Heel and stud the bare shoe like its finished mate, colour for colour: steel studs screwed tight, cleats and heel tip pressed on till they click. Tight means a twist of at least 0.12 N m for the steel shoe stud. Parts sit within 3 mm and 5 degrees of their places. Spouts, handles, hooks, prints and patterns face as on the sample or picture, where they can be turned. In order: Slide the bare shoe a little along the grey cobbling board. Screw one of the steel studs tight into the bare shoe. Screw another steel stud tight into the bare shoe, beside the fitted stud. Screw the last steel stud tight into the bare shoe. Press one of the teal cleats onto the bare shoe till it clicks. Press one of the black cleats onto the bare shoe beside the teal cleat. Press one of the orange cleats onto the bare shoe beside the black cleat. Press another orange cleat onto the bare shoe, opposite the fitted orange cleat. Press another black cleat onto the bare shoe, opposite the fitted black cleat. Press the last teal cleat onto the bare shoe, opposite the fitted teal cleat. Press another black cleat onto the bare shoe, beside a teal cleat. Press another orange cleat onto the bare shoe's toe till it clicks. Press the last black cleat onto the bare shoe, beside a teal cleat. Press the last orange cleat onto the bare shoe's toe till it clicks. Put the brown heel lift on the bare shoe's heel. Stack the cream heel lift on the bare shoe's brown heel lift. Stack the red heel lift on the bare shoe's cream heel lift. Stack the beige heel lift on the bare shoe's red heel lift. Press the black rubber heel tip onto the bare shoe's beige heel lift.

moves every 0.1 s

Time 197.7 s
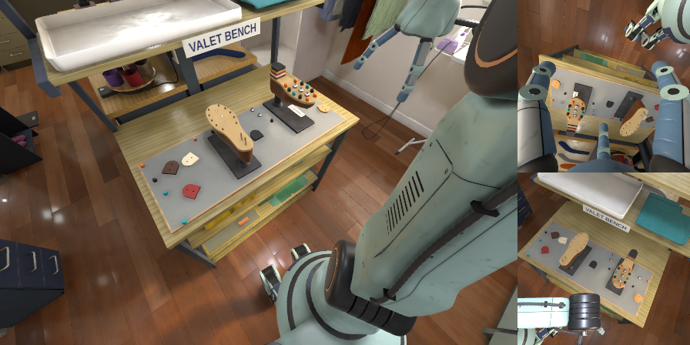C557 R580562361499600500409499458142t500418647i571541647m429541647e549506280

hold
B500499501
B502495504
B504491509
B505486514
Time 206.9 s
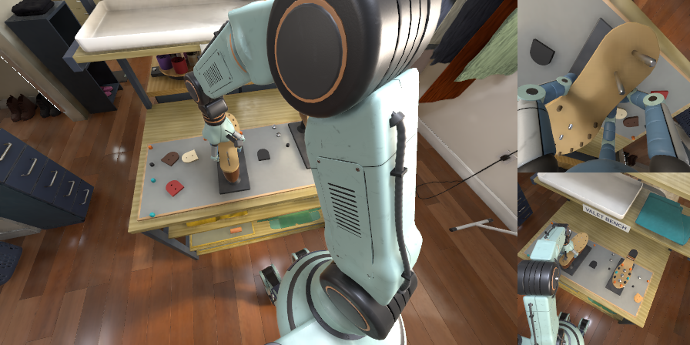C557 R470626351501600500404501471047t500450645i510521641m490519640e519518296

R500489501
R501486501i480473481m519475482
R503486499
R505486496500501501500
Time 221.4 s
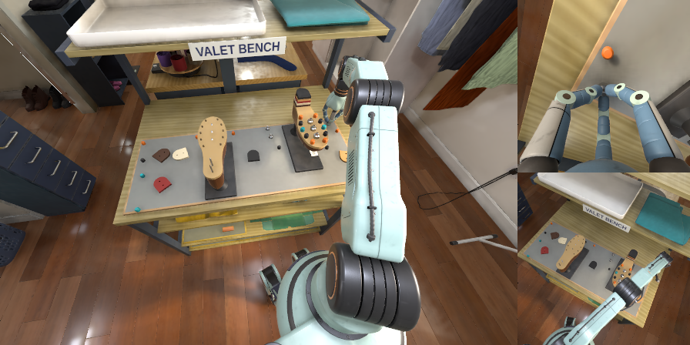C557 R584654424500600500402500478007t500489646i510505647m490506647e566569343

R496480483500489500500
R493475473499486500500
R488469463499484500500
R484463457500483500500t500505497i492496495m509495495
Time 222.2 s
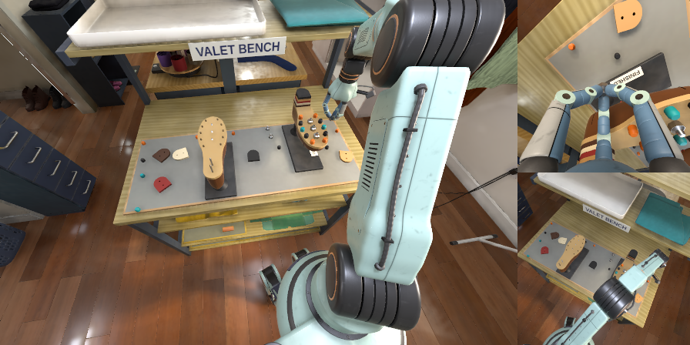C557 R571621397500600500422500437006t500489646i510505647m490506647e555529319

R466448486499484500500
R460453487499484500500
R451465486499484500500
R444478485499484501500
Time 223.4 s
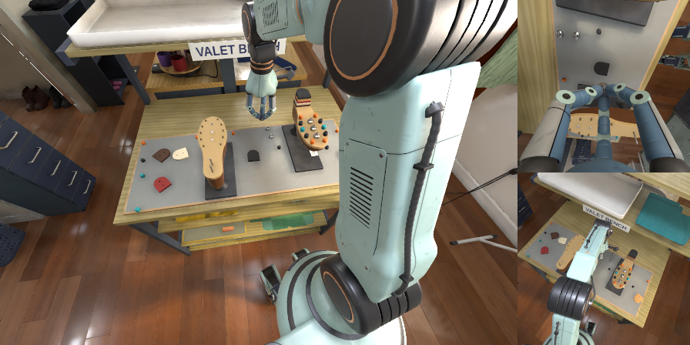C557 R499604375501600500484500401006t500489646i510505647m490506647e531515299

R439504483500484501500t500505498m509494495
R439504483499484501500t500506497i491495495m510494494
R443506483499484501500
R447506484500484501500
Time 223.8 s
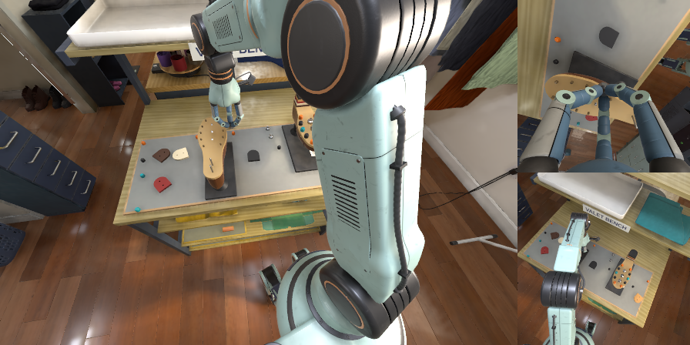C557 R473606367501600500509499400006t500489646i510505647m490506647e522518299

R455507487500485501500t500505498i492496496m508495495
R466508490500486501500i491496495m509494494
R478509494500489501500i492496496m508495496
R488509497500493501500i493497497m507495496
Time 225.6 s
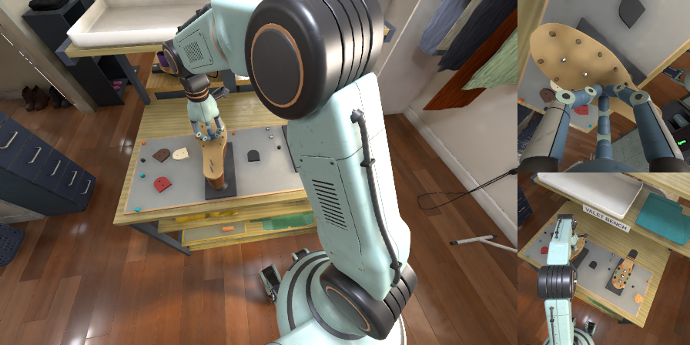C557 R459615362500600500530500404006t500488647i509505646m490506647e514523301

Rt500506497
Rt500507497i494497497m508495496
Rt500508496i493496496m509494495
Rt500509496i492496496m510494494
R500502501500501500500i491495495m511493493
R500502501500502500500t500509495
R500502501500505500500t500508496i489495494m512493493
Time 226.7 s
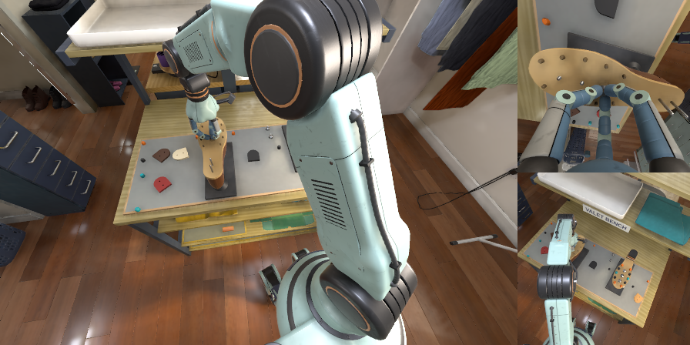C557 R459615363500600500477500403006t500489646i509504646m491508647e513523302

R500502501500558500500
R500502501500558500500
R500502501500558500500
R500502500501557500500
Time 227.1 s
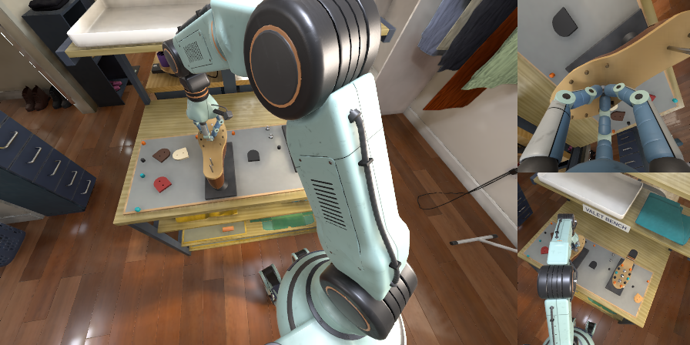C557 R459615363500600499411500454006t500489646i510504646m491508647e513523302

R501502500501558500500t500506497i491496495m509492494
R501502501500558500500i492497496m508493495
R501502501500557500500i491496495m509492494
R501502500500557500500i492497496m508493495
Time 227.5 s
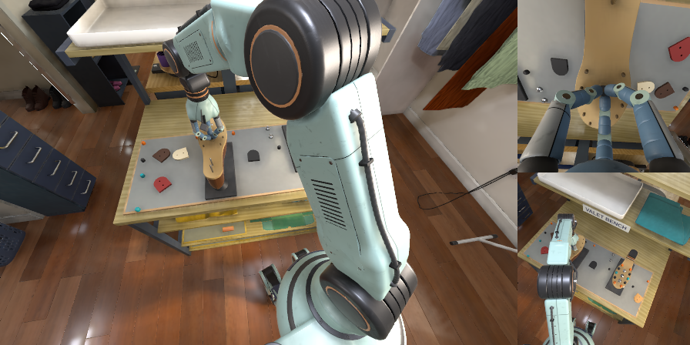C557 R459615363500600500407500538006t500489646i510504646m491508647e513523302

R501502500500557500500
R501502500500557500500
R500502500500558500500t500507497i490496495m509492494
R500502500500558500500t500508496i489495494m511491493
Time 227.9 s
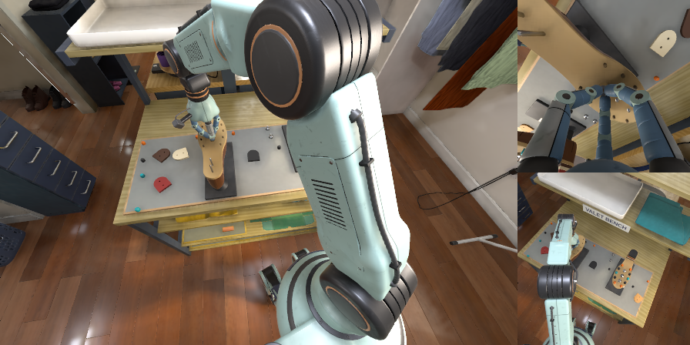C557 R459615363500600500469500595006t500489646i510504646m491508647e513523302

R501501500500558500500
R500501500500557500500
R500501500500557500500
R500501500500557500500
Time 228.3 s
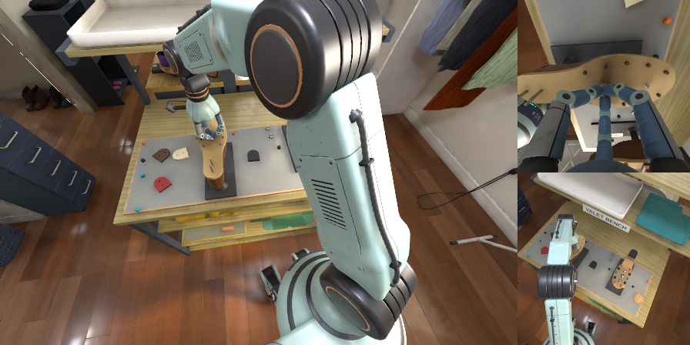C557 R459615363500600500552500585006t500489646i510504646m491507647e513523301

R500501500500557500500
R500501500500556500500
R500501500500557500500
R500501500500557500500
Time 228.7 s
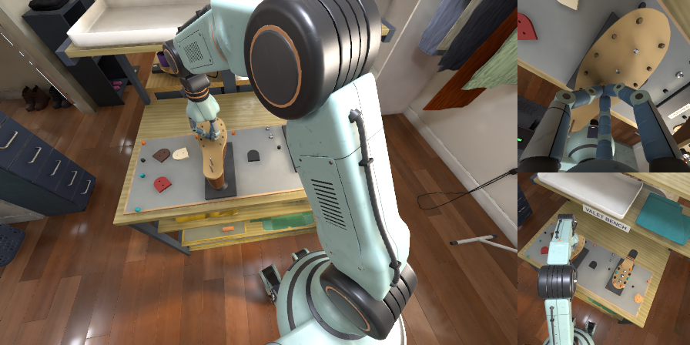C557 R459615363500600500599500517006t500489646i510504646m491507647e513523302

R500501500500557500500
R500501500501557501500
R500501500501552501500
R500501500500533500500
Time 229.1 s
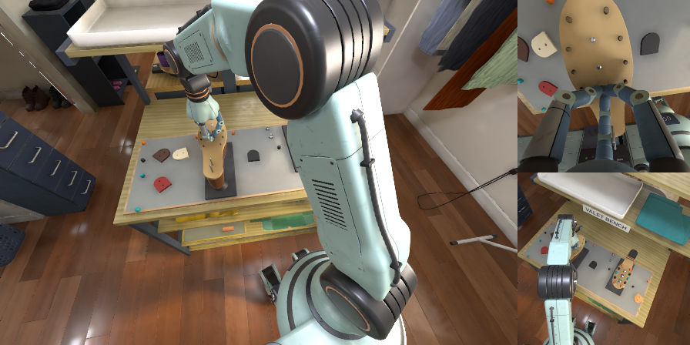C557 R459615363500600500581500442006t500489646i510504646m491507647e514523301

R500501501500512500500
R500501501500502500500
hold
R500501500500499500500t500506497i492497496m508493495
R500500500500495500500t500502499i497499499m503498499
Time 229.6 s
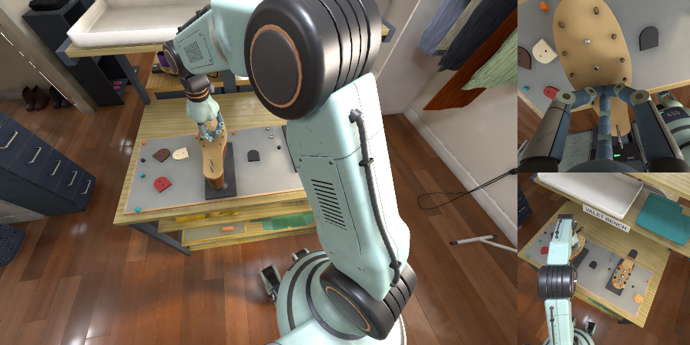C557 R459615363500600500578500438006t500489646i510504646m491507647e513523302

R500499501500487500500t500499500i501501500m499501500
R500499500500468500500t500497500i503502500m497502500
R500499500500450500500t500497500
R500500500500442500500i502500500
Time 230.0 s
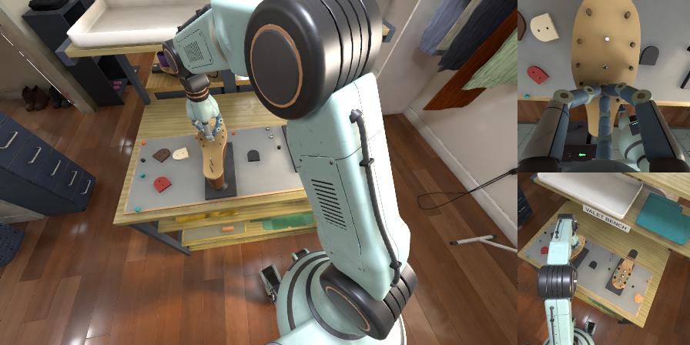C557 R459615363500600500598500479011t500486646i512506646m489509647e513523301

R500500500500441500500i501501500m498500500
R500500500500441500500
R500500500500441500500i500502500m499499499
R500500500500441500500
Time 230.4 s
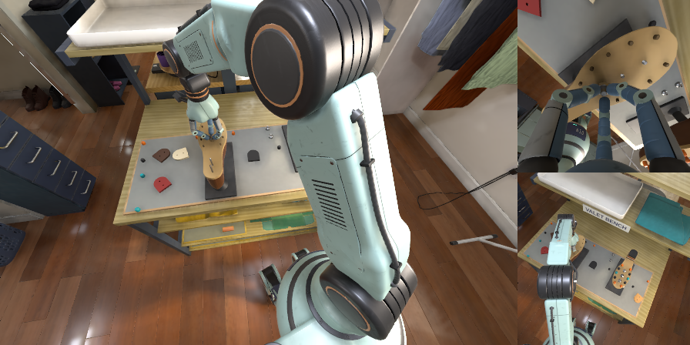C557 R459615363500600500578500563013t500486646i513507646m487509647e514523301

R500500500500440499500
R500500500500441499500
R500500500499441500500
R500500500499441500500
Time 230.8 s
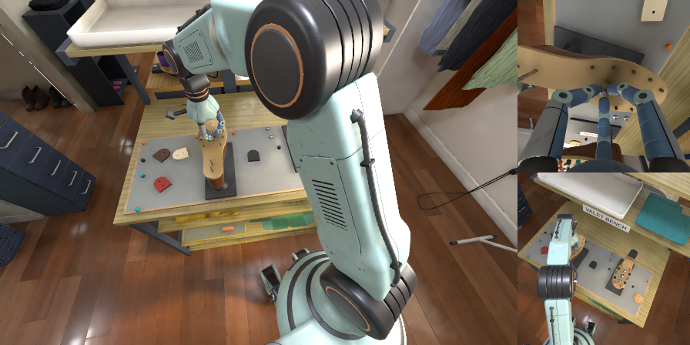C557 R459615362500600500498500600013t500486646i513507646m487508646e514523301

R500500500500441500500
R500500500500440499500
R500500500500441499500
R500500500500441500500
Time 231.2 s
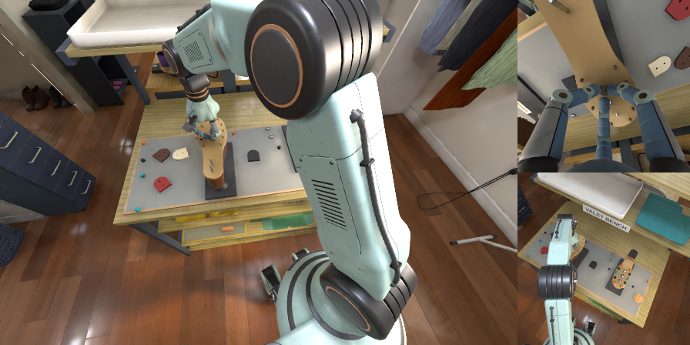C557 R459615363500600500421500561013t500486646i513507646m487508646e513523301

R500500500499441500500
R500500500500440499500
R500501500500440500500
R500500500500441500500
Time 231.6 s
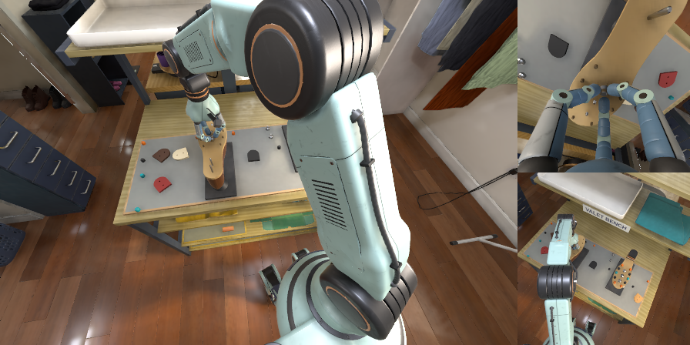C557 R459615362500600500403500476013t500486646i513507646m487508646e514523301

R500500501500441499500
R500500500500441499500
R500500500500440500500
R500500500500441500500
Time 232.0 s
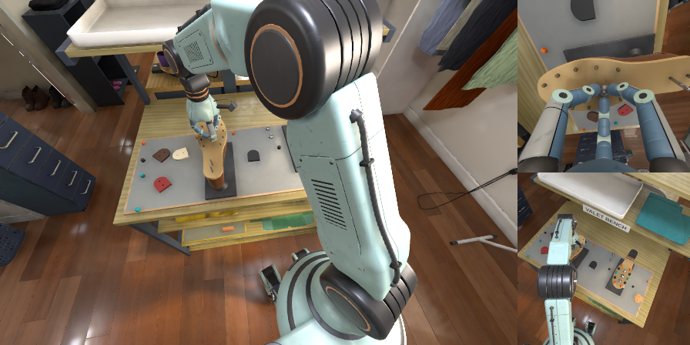C557 R459615363500600500458500409013t500486646i513507646m487508646e514523301

R500500500500440500500
R500500500500440499500
R500500500500445499500
R500500500499466500500
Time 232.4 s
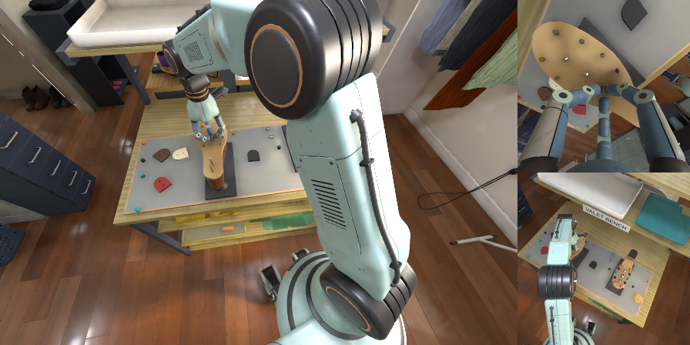C557 R459615363501600500543500410013t500486646i513507646m487508646e513523301

hold
R500500500500498500500
hold
Rt500505500i497498500m503497500
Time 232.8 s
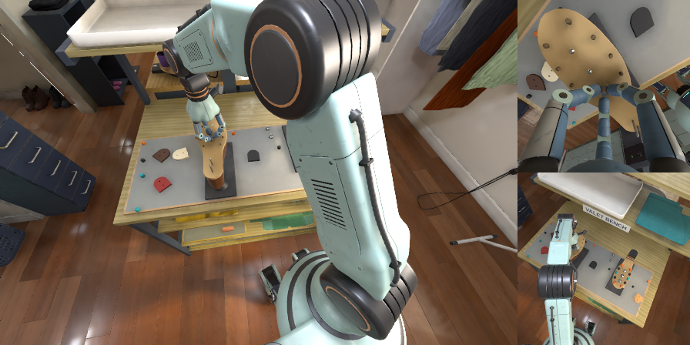C557 R459615363500600500553499415013t500486646i513507646m487508646e513523301

R500502500500502500500
R500503500500503500500t500505500i497498500m503498500
R500502499500505500500t500499500i496498500m504498500
R500502499500511500500t500502499i497499499m502499499
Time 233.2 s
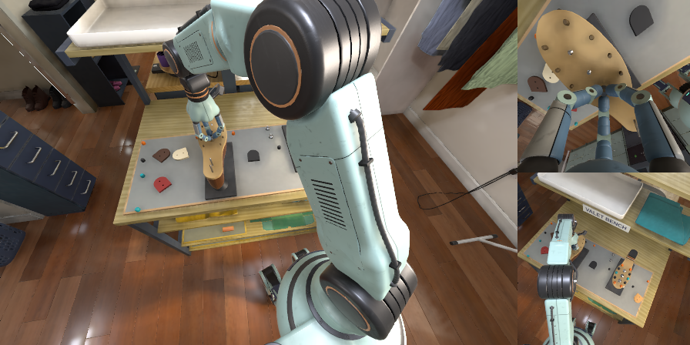C557 R459615363500600500549500413007t500489647i511506647m490506647e513523302

R500502500500530500500t500506497i493497496m506496497
R500502500500549500500t500510495i490496493m509495494
R500502500500558500500t500507497i493497496m505495497
R500502500500561500500t500506497i494498497m504495497
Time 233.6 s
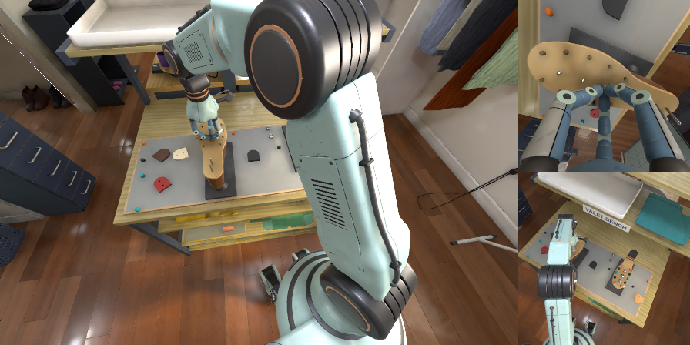C557 R459615363500600500488500401005t500490646i510505646m491506646e513523301

R500502500500561500500
R500502500500561500500
R500502500500560500500
R500502500500560500500
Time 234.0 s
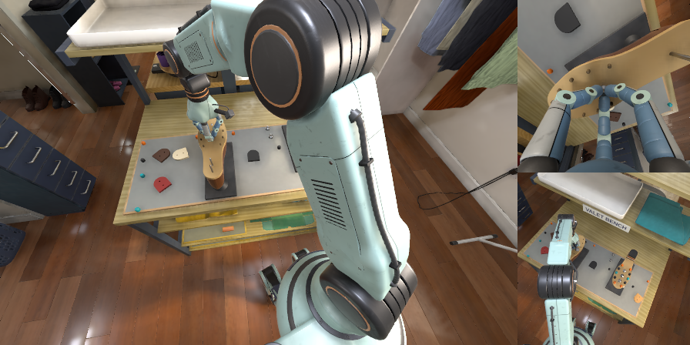C557 R459615363500600500415500448005t500490646i510505646m491506646e513523302

R500502500500560500500
R500502500500561500500
R500502500500560500500m503494497
R500502500500559500500
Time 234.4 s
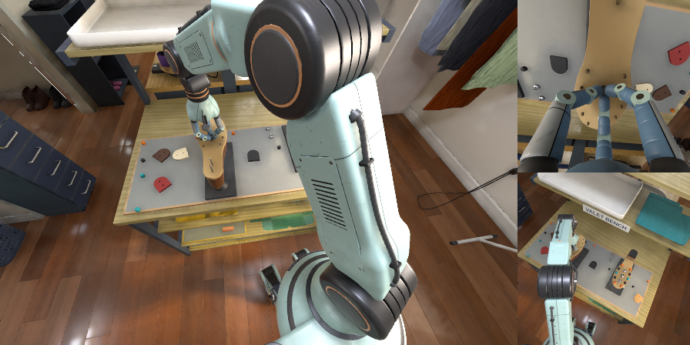C557 R459616363500600500406500534005t500490646i510505646m491506646e513523302

R500501500500560500500
R500501500500560500500
R500501500500560500500
R500501500500560500500
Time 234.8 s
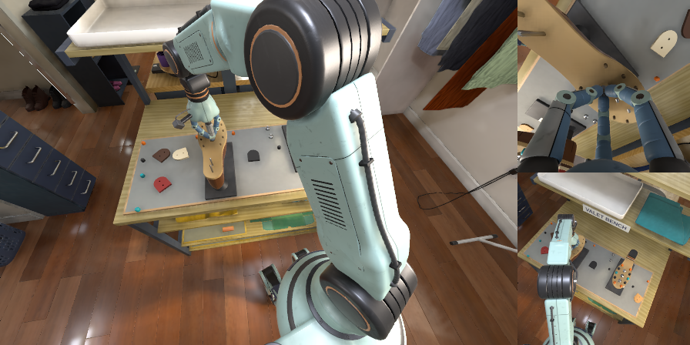C557 R459616362500600500468500595005t500490646i510505646m490505646e513523302

R500501500500560500500
R500501500500559500500
R500501500501560500500
R500501500501560500500
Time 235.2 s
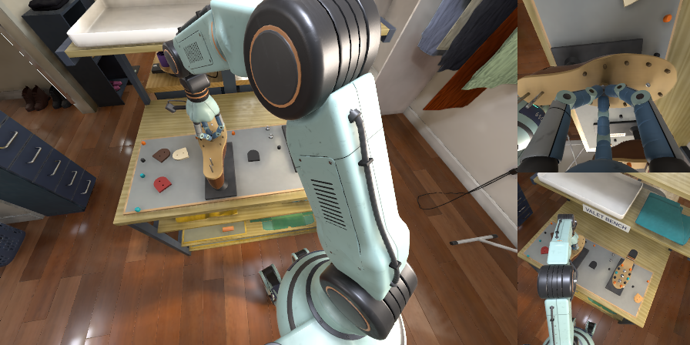C557 R459616363500600499545500589005t500490646i510505646m490505646e513523301

R500501500500559500500i493498497m505495497
R500501500500559501500t500507497i492497496m506494497
R501501500500559501500
R501501500500560500500i491497496m507494496
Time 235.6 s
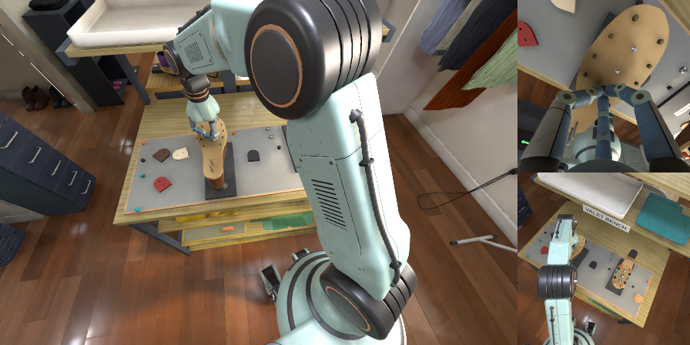C557 R459616362500600500600500509005t500490646i510505646m491505646e513523301

R500501500500559500500t500508496i490497495
R500501500500555500500
R500501500500535500500
hold
